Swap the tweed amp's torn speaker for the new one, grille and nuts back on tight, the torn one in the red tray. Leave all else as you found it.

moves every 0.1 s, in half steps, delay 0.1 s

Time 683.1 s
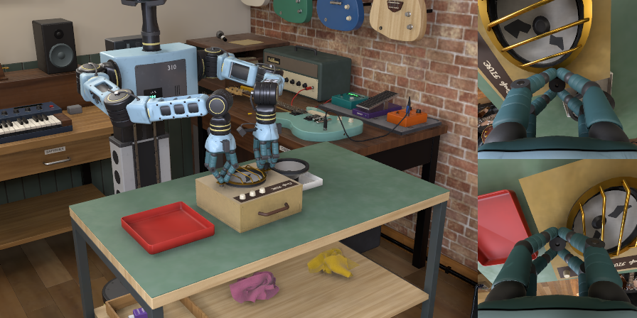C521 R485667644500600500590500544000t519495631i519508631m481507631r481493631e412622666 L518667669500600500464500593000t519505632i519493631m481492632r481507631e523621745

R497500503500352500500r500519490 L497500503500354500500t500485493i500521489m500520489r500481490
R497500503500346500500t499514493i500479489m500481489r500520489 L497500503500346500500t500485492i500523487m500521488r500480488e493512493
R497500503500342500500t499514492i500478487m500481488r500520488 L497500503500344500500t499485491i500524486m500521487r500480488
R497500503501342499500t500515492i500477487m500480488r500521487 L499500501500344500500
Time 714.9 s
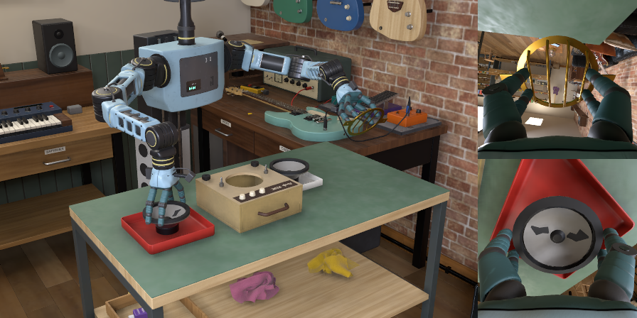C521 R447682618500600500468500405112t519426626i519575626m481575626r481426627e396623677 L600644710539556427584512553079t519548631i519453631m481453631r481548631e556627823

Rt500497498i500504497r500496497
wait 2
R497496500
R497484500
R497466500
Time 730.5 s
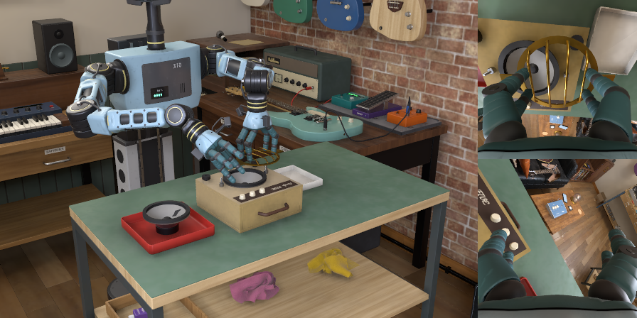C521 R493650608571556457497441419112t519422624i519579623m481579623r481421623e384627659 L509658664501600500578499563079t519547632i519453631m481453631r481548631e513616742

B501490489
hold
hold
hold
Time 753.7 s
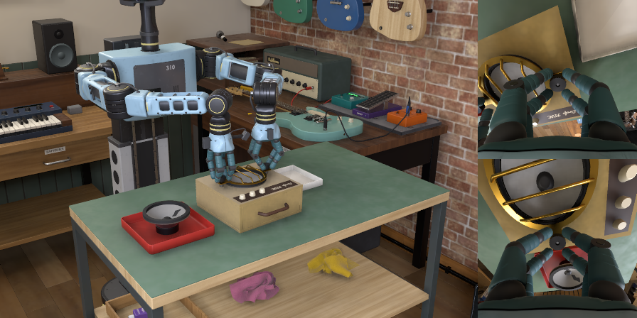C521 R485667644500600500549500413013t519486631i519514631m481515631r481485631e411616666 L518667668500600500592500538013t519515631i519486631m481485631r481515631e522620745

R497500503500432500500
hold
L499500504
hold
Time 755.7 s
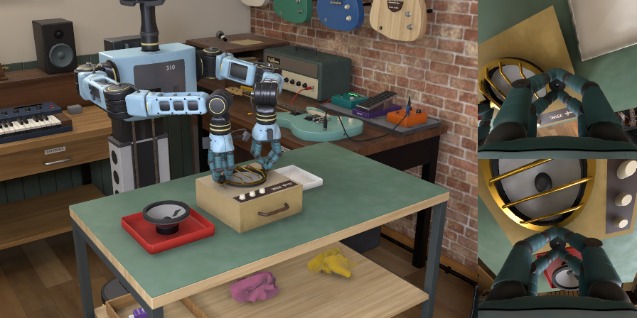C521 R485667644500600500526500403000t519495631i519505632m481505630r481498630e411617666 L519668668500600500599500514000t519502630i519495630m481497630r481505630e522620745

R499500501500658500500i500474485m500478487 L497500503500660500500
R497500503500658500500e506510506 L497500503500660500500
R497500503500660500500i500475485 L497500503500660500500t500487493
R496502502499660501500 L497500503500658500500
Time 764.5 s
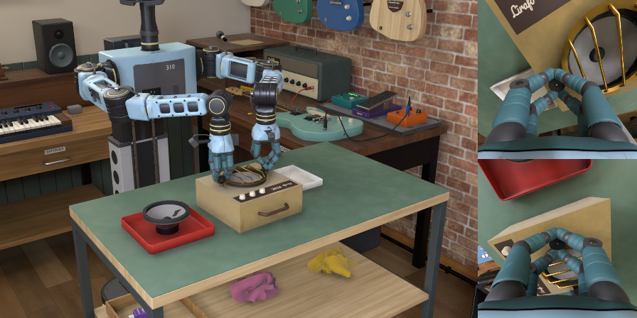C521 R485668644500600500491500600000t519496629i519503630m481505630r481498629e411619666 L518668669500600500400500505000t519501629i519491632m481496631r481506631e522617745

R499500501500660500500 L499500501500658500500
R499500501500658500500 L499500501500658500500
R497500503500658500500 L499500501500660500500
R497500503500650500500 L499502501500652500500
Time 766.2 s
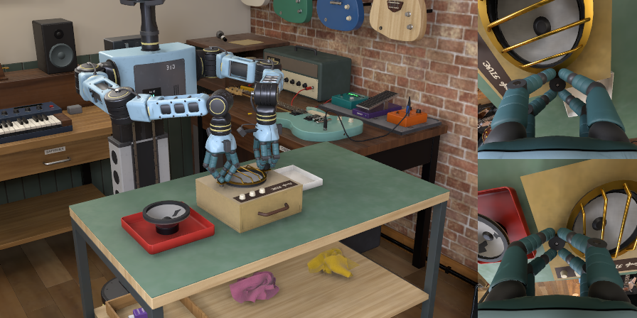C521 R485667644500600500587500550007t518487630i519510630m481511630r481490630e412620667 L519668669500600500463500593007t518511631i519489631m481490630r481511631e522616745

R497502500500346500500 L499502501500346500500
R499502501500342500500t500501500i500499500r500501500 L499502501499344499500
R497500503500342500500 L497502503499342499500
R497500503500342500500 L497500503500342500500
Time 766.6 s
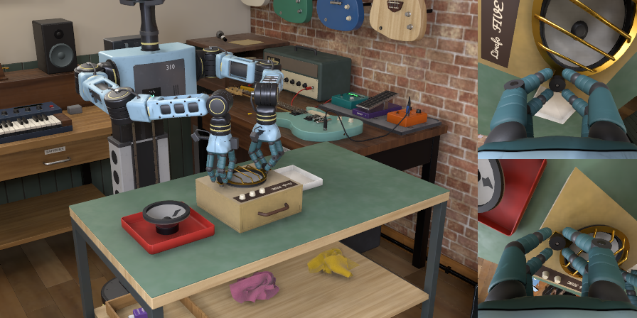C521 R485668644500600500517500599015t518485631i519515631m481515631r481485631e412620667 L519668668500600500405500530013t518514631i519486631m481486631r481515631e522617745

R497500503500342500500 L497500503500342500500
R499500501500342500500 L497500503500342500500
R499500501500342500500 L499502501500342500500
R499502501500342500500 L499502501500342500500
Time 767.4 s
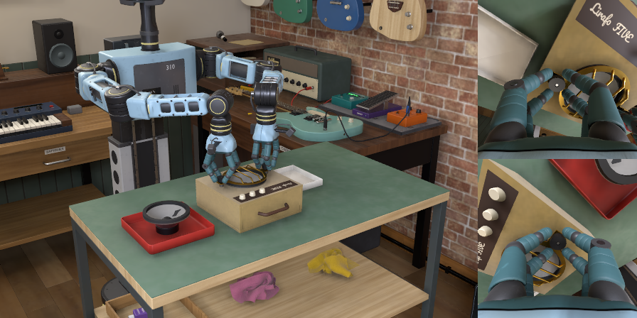C521 R485668644500600500400500509014t518485631i519515631m481515631r481485631e412618667 L519668669500600500479500402013t518514631i519486631m481486631r481515631e522618746

R496500502499342499500 L499500501500342500500
R497500503500342500500 L499500501500342500500
R499500501500342500500 L499500501500342500500
R499502501500342500500 L497502503500342500500
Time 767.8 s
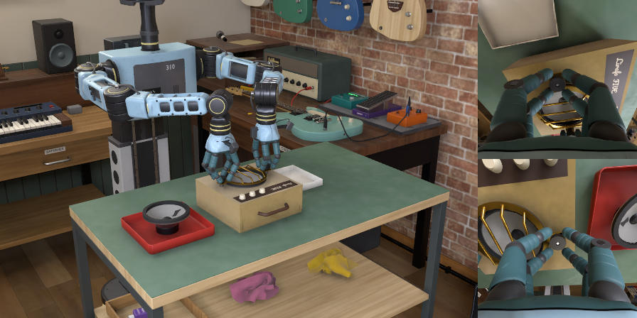C521 R485667644500600500420500441014t518485631i519515631m481515631r481485631e411618666 L519668669500600500549500413013t518514631i519486631m481486631r481515631e522618746

R499502501500342500500 L497502503500342500500
R497502503500342500500 L497502503500342500500
R496500502500342500500 L499500501500340500500e493510493
R496500502500342500500 L499500501500340500500
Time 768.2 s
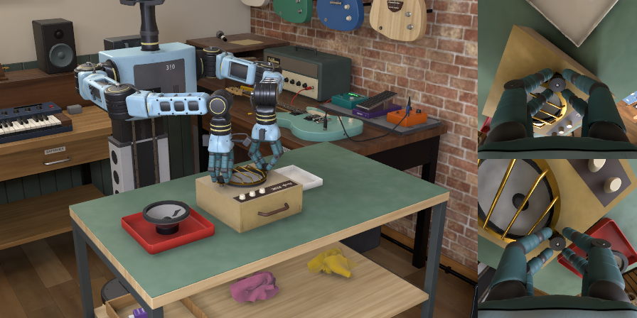C521 R485668644500600500489500401014t518485631i519515631m481515631r481485631e412617666 L519668669500600500597500476013t518514631i519486631m481486631r481515631e522619745

R496500502500342500500 L499500501500340500500
R499500501500350500500 L499502501500350500500
R499500501500388500500 L497502503500388500500
L497502503
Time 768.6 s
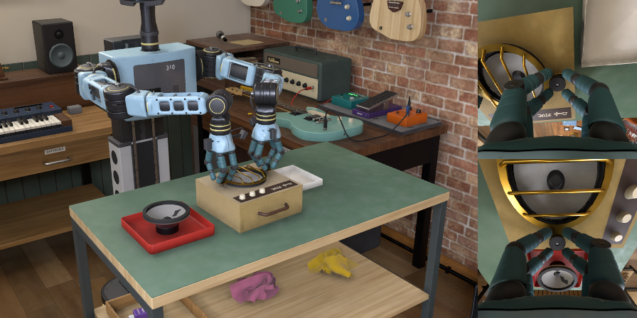C521 R485667644500600500572500431014t518485631i519515631m481515631r481485631e411616666 L519668668500600500578500563013t518514631i519486631m481486631r481515631e522621745

R497502503500470500500 L497500503500470500500
hold
hold
hold
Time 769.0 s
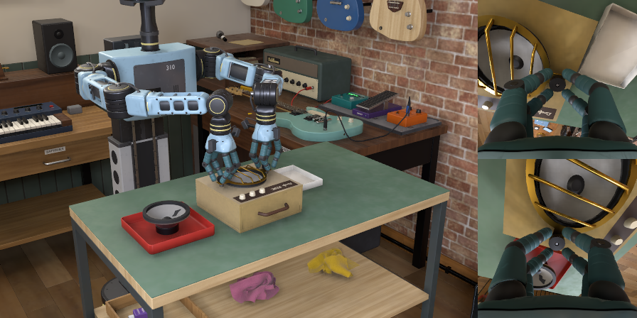C521 R485667644500600500584500446014t518485631i519515631m481515631r481485631e411616666 L519668669500600500564500577013t518514631i519486631m481486631r481515631e522621745

hold
Rt500506500i500494500m500495500r500505500 Lt500495500i500505500m500505500r500496500
hold
Rt500506500i500494500m500494500r500505500 Lt500495500i500505500m500505500r500496500
Rt500506500i500494500m500494500r500505500 Lt500495500i500506500m500505500r500496500
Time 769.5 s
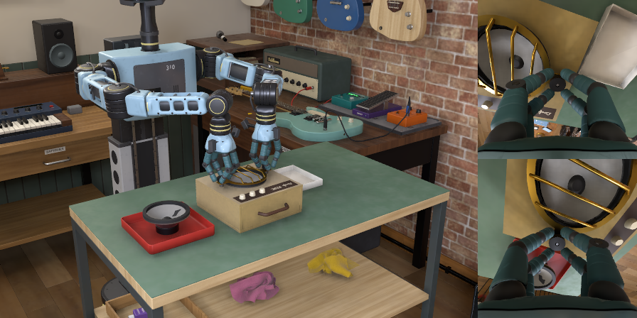C521 R485668644500600500585500447004t518490631i519510631m481511631r481489631e411616666 L519668669500600500563500577005t518510631i519489631m481490631r481512631e522621745

Rt500505500i500494500m500494500r500505500 Lt500495500i500505500m500505500r500496500
R499500501500508500500t500502500i500498500m500497500 L499502501500508500500t500497500i500505500m500505500r500496500
R499500501500546500500t500506497i500492496m500492496r500508496 L499502501500546500500i500502499m500502499r500499500
R499500501500592500500t500508496i500488494m500488494r500511494 L499502501500592500500t500493496i500510495m500510495r500491496
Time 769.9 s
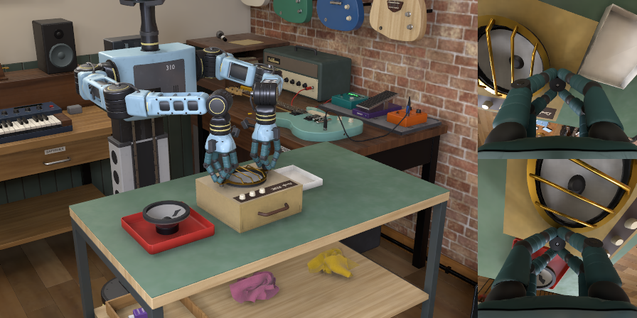C521 R485667644500600500584500446000t518493632i519507632m481507632r481492632e411616666 L518668669500600500564500577000t518507632i519493632m481492632r481509631e522621745

R497502503500630500500t500510495i500486493m500487493r500513493 L499502501500628500500t500486493i500519490m500519490r500482491
R497500503500648500500t500511495i500485492m500485492r500514493 L500502503500648500500t500483491i500525486m500524486r500477487
R497500503500654500500t500512493i500483490m500483490r500516491 L499500504500654500500i500524486
R497500503500658500500t500513493i500481489m500481489r500518490 L497500503500658500500m500520488
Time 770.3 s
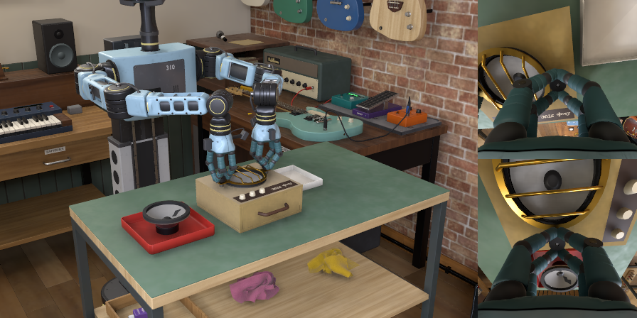C521 R485668644500600500544500410000t519494631i519505631m481506631r481494630e411617666 L518668668500600500594500533000t519503630i519496630m481498630r481505630e522620745

R497500503500658500500t500515492i500478487m500478487r500521488 L499500501500658500500
R497500503499658499500t500516492i500477487 L499500501500660500500
R497500503499658499500 L499500501500660500500
R499500501500658500500r500521488 L497500503500660500500
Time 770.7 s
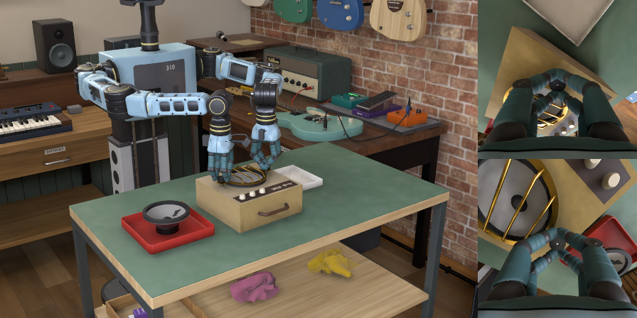C521 R485668644500600500465500406000t519495631i519505631m481506631r481495630e411617666 L519668669500600500589500453000t519503630i519495631m481498630r481505630e522619745

R499500501500660500500e509506505 L497500503500660500500
R499500501500660500500i500477486 L497500503500658500500
R497500503500660500500 L499500501500658500500
R497500503500658500500 L499500501500658500500
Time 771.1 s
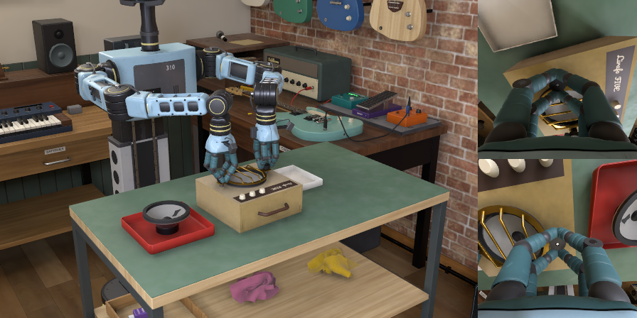C521 R485668644500600500407500463000t519495631i519505631m481506631r481495630e411618666 L519668669500600500525500403000t519502629i519495631m481498630r481506630e522619745

R497500503500658500500 L499500501499660501500
R497500503500658500500 L497500503499660501500
R497500503499660501500 L497500503499660501500i500524485
R497500503500660500500 L497500503500658500500
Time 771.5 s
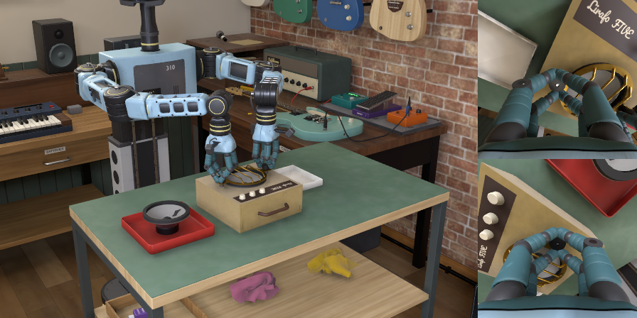C521 R485668644500600500410500543000t519495631i519505631m481506631r481495630e411619666 L519668668500600500445500416000t519502629i519494632m481498630r481506630e522618745

R497500503500658500500 L497500503500658500500
R497500503500658500500 L497502503500658500500
R497500503500658500500 L499502501500660500500
R499500501500660500500 L499502501500660500500
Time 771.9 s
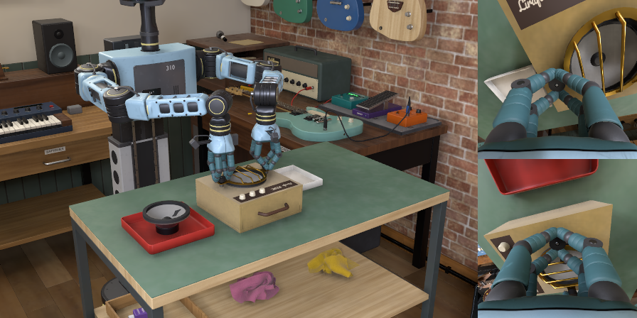C521 R485668644500600500471500596000t519495631i519505631m481506631r481495630e411619666 L518668668500600500401500483000t519502629i519492632m481498630r481506630e522617745

R499500501500660500500 L499500501500660500500
R499500501500658500500e510506507 L499500501500658500500
R497500503500658500500 L499500501500658500500
R497500503500650500500 L499500501500652500500
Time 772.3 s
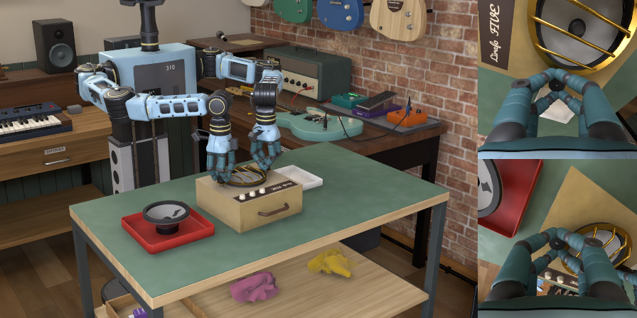C521 R485668644500600500551500586000t519495631i519505631m481506631r481495630e412620666 L518668669500600500421500562000t519502629i519492632m481499630r481506630e522617745

R497500503500614500500 L499500501500614500500
hold
L499500501500530500500
Rt500511494i500484491m500484491r500514492 Lt500490495i500523487m500515491r500481490
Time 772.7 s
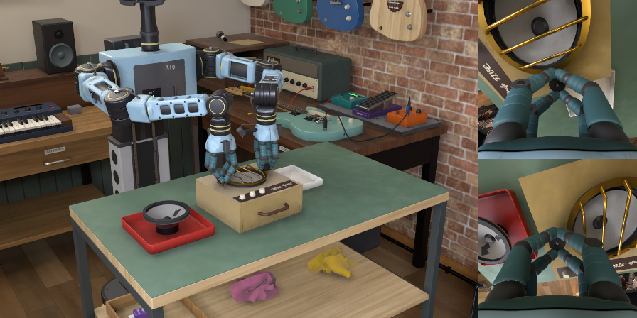C521 R485668644500600500593500537000t519495631i519505631m481506631r481495630e412621667 L519668669500600500476500597000t519502629i519492632m481499629r481507630e522617745

Lt500492496i500520490m500512493r500484492
hold
hold
R499500501500498500500t500511495m500484492 L497502503500498500500t500494498i500516492m500510495r500487494
R499500501500488500500t500507496i500490494m500490494r500509495 L497502503500488500500t500498499i500511494m500505497r500491496
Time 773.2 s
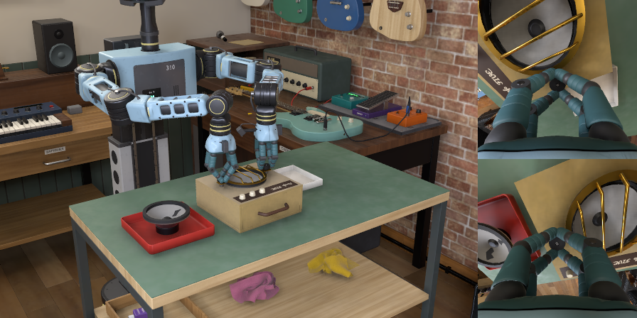C521 R485668644500600500595500532000t519494631i519505631m481506631r481495630e412621667 L519668668500600500480500598000t519502629i519492632m481498630r481508631e522616745

R497500503500450500500t500498499i500501498m500500498r500499499 L497502503500450500500t500506500i500501497m500495499r500500498
R497500503500408500500t500492500i500509500m500508500r500491501 L497502503500406500500t500511501i500494499m500489501r500506500
R497500503500372500500t500492501i500509501m500508501r500491501 L499500501500370500500t500510501i500493499m500489501r500506500
R497500503500354500500m500507501 L499500501500352500500
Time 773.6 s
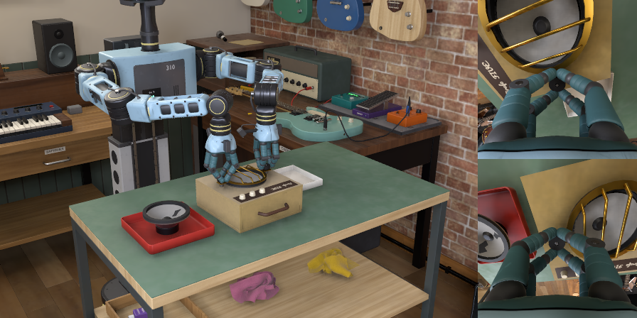C521 R485668644500600500587500550000t519491630i519508630m481508630r481492630e412621667 L519668669500600500462500593001t519508630i519491631m481493630r481510630e522617745

R499500501500346500500 L499500501499346499500i500497500
R499500501500342500500 L497502503499344499500
R499500501500342500500 L497502503499342499500
R497502503500342500500 L497502503500342500500
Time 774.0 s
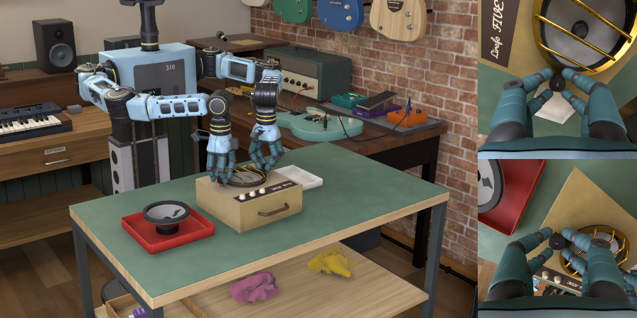C521 R485668644500600500527500596012t519486631i519514631m481515631r481485631e412620667 L519668668500600500408500539012t519514631i519486631m481485631r481514631e522617745

R496502502500342500500 L497500503500342500500
R496502502500342500500 L497500503500342500500
R496500502500342500500 L499500501500342500500
R497500503500342500500 L499502501500342500500
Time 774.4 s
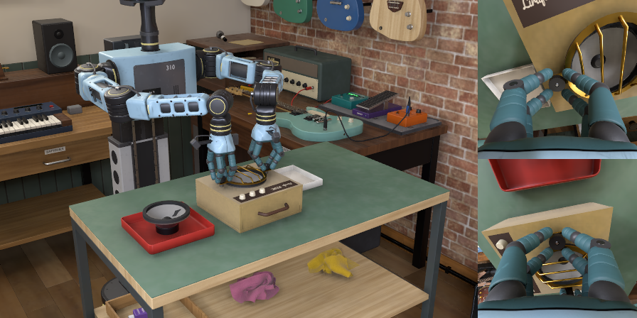C521 R485668644500600500447500585013t519486631i519514631m481515631r481485631e412619667 L518668668500600500409500459013t519514631i519486631m481485631r481514631e522617745

R497500503500342500500 L499502501500342500500
R499500501501342499500 L497502503500342500500
R499500501501342499500 L497500503500340500500
R497502500500342500500 L497500503500340500500
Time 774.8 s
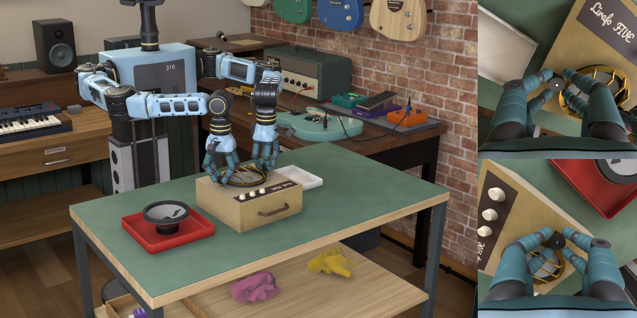C521 R485668644500600500402500519013t519486631i519514631m481515631r481485631e412618666 L518668668500600500468500405013t519514631i519486631m481485631r481515631e522618745

R497502503500342500500 L499500501500340500500
R497502503500342500500 L499500501500342500500
R497500503500342500500 L499500501500342500500
R497500503501342499500 L499502501500342500500
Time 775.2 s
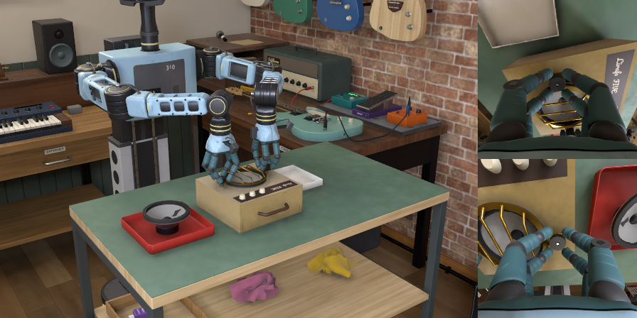C521 R485668644499600500419500441013t519486631i519514631m481515631r481485631e412617666 L518668668500600500549500413013t519514631i519486631m481485631r481515631e522618745

R497500500501342499500 L497502503500342500500
R497502500500342500500 L497502503500342500500
R497502500500342500500 L499500504500342500500
R497500503500342500500 L500500503500342500500
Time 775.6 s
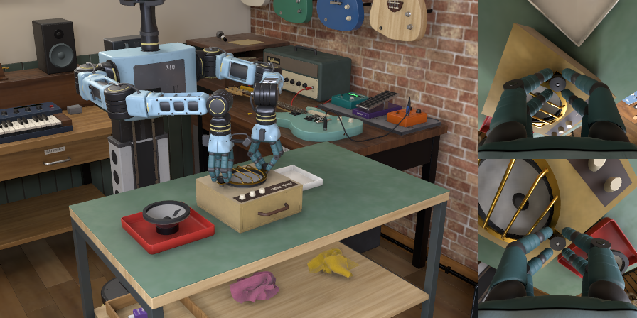C521 R485668644500600500489500401013t519486631i519514631m481515631r481485631e411617666 L518668668500600500597500477013t519514631i519486631m481485631r481515631e522619745

R497500503500342500500 L500500503500342500500
R497500503500350500500 L499502501500350500500
R497502503500388500500 L497502503500388500500
R497502503500432500500 L497502503500432500500
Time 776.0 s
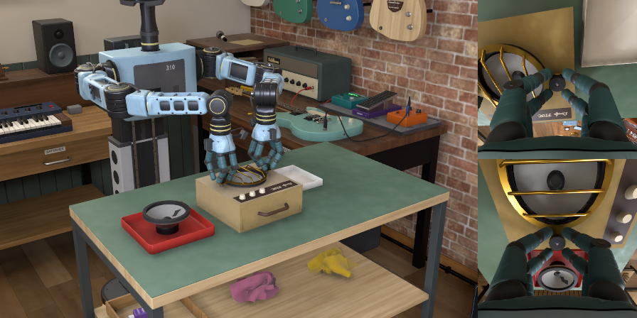C521 R485668644500600500565500424013t519486631i519514631m481515631r481485631e411616666 L519668669500600500583500556013t519514631i519486631m481485631r481515631e522620745

hold
L499500501
hold
hold
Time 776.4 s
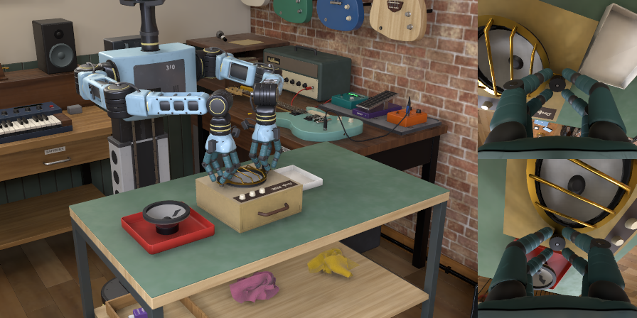C521 R485668644500600500584500447013t519486631i519514631m481515631r481485631e411616666 L519668669500600500563500577013t519514631i519486631m481485631r481515631e522620745

Rt500506500i500495500m500495500r500505500 Lt500496500i500504500m500504500r500495500
hold
Rt500506500i500495500r500505500 Lt500495500i500504500m500504500r500495500
Rt500506500i500495500m500495500r500505500 Lt500495500i500504500m500504500r500495500
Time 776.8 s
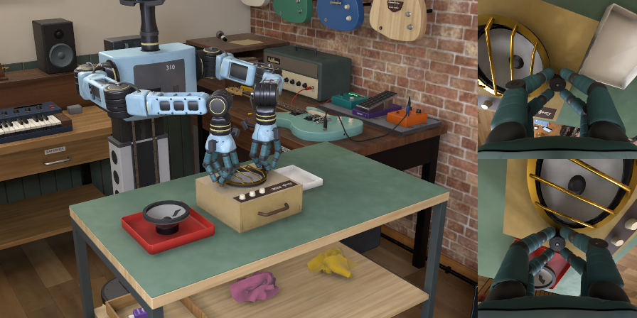C521 R485668644500600500585500447004t519491631i519511631m481511631r481489631e411616666 L519668668500600500563500578006t519511631i519489631m481488631r481511631e522620745

Ri500495500m500495500r500505500 Lt500495500i500504500m500504500r500495500
R497500500500508500500i500495500m500495500r500501500 L497500503500508500500t500495500i500504500m500504500r500495500
R497500500500546500500t500504498i500495498m500496498r500505498 L497500503500546500500i500504500m500504500
R499502501500592500500t499507496i500490495m500490495r500511495 L497502503500592500500t500499500i500501500m500501500r500498499
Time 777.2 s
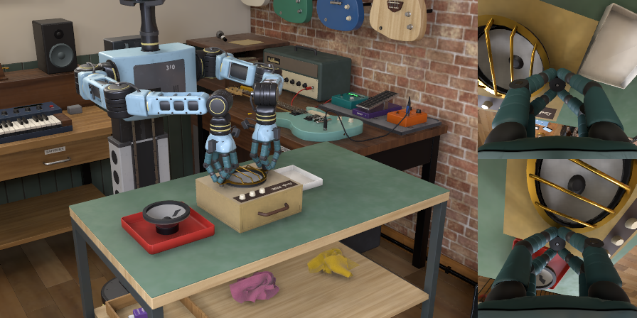C521 R485668644500600500584500445000t519494632i519508632m481508632r481491632e411616666 L519668669500600500565500576000t519506631i519492631m481492631r481507632e522620745

R497502503500628500500t499509495i500487493m500488494r500513494 L499502501500628500500t500494497i500509496m500509496r500489495
R497500503500648500500t500510495i500485493m500487494r500514493 L499502501500648500500t500488493i500518490m500517490r500481489
R497500503499654499500t500511495i500484492m500486493r500515493 L499500501500656500500t500484491i500524486m500523486r500475485
R497500503499658499500t500513494i500481490m500486492r500514492e501506501 L497500503500658500500
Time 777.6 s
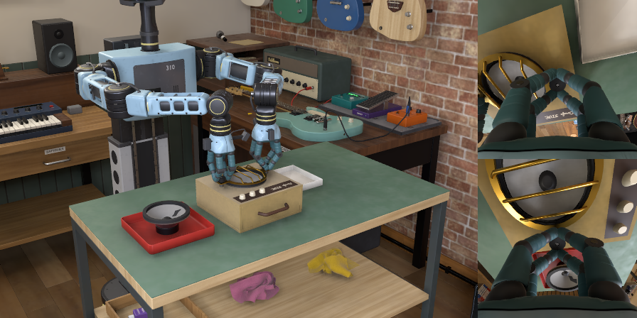C521 R485668644499600500535500406000t519495631i519506631m481504630r481497629e412616666 L519668668500600500597500524000t519504630i519493631m481494630r481505631e522620745

R499500501499658499500t500515493i500479489m500483491r500516491 L497500503500658500500m500521488
R499500501500658500500t500516492i500477487m500481489r500518489 L497500503500658500500
R499500501500658500500t500516491i500476486m500480488r500519488 L497500503500660500500
R497500503500660500500 L499500501500660500500
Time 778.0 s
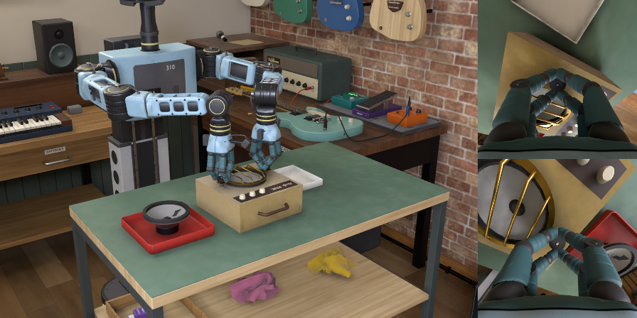C521 R485668644500600500447500415000t519496631i519506631m481504630r481497629e411617666 L518668669500600500577500436000t519504630i519493631m481495630r481505631e522619745

R497500503500660500500 L499500501500660500500
R499500501500660500500 L499500501499660499500
R499500501500658500500 L497500503499658499500
R499500501500658500500 L497500503499658499500
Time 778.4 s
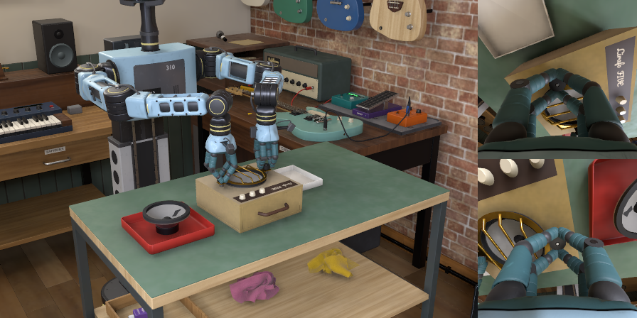C521 R485668644500600500404500473000t519496631i519506631m481505630r481497629e411618666 L519668668500600500515500401000t519504630i519493631m481495630r481505631e522618745

R497500503499658501500 L499500501500658500500
R497500503499658501500 L499500501500660500500
R497500503499660501500 L499500501500660500500
R497500503500660500500 L497500503500660500500
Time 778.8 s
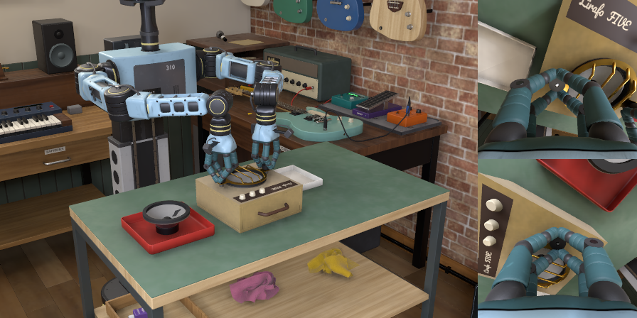C521 R485668644500600500415500552000t519496631i519506631m481505630r481497629e412618666 L519668668500600500437500422000t519504630i519493631m481495630r481505631e522617745

R497500503500660500500r500518489e506510506 L497500503500660500500
R497500503500658500500 L497500503500660500500
R497500503500658500500 L499500501500660500500
R497500503500658500500 L499500501500658500500
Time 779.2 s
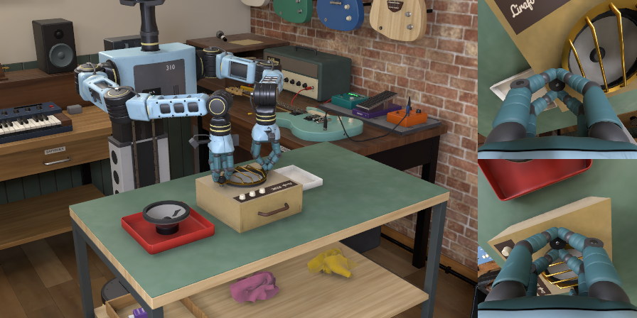C521 R485668644500600500481500598000t519496631i519506631m481505630r481498629e412619667 L518668669500600500400500494000t519504630i519493631m481495630r481505631e522617745

R497500503500658500500 L499500501500658500500
R497500503500658500500 L499500501500658500500
R499500504500660500500 L499500501500660500500
R499500504500652500500 L499500501500652500500
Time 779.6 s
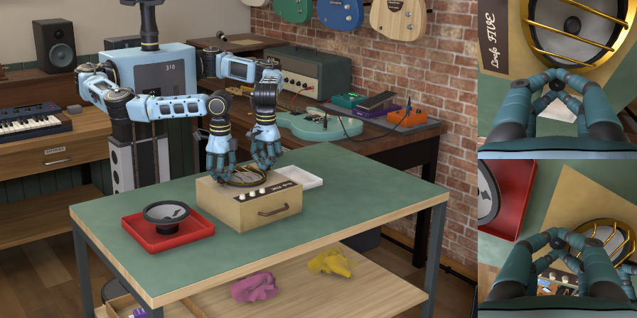C521 R485668644500600500559500581000t519496631i519506631m481505630r481498628e412621667 L519668669500600500428500570000t519504630i519493631m481495630r481505631e522616745

R499500504500614500500 L499500501500614500500
hold
R497500503500530500500r500517490
hold
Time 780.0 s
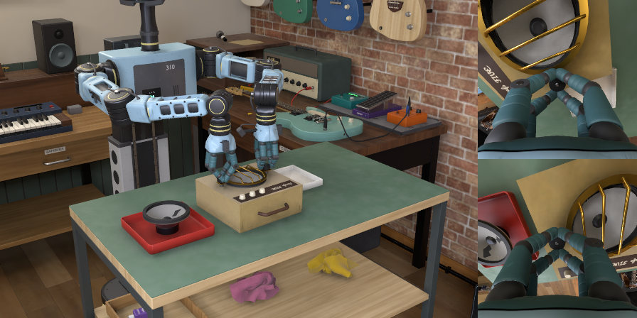C521 R485668644500600500594500534000t519496631i519506631m481506630r481499628e412621667 L519668669500600500479500598000t519504630i519493631m481495630r481505631e522616745

Lt499487494i500521489m500519490r500478488
Rt499512495i500483491m500485492r500511495 Lt499490495i500517491m500515492r500483491
Rr500510495 Li500516492m500515493
R499502501500498500500t500506496i500489494m500490494r500505497 Lt500495497i500511494m500509495r500489494
R499502501500488500500t500497498i500500498m500501498r500495501 L497500503500490500500t500504499i500500498m500499499r500500498
R499502501500450500500t500491500i500507500m500508501r500487503 L497500503500450500500t500510501i500493500m500492501r500508500
